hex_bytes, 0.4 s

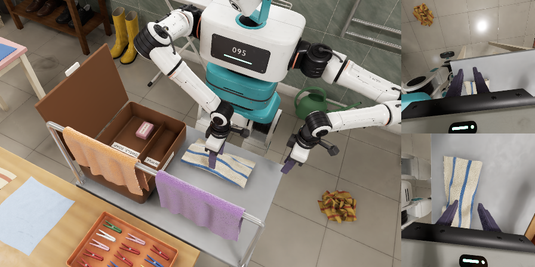R 95 983 634, 0 100 0, -44 0 -90, 61. L 346 944 583, -9 99 5, -44 0 -90, 30. Base. Camera 1066, 3 79 61, 100 -4 0

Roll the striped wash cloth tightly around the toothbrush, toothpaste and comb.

75D7938097E77F57FD96E7357FF85F7D182A805C39800800800
